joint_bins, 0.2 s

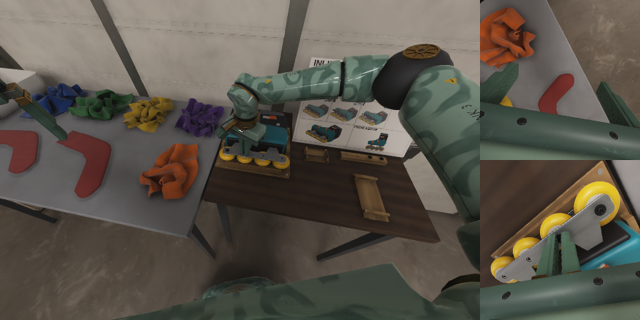R joints 103 20 -110 86 -111 86 -94, 526 -88 880, 1 -1 -100, 72 70 0, 6. L joints 146 66 -116 118 155 -121 117, 398 321 1108, 0 0 -100, -45 89 0, 110. Torso joints 288. Base. Camera 160 -11 1315, 60 -10 -80, -16 -99 0

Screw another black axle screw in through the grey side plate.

123 129 135 128 121 135 215 1 128 128 128 128 128 128 128 255 128 128 128 128
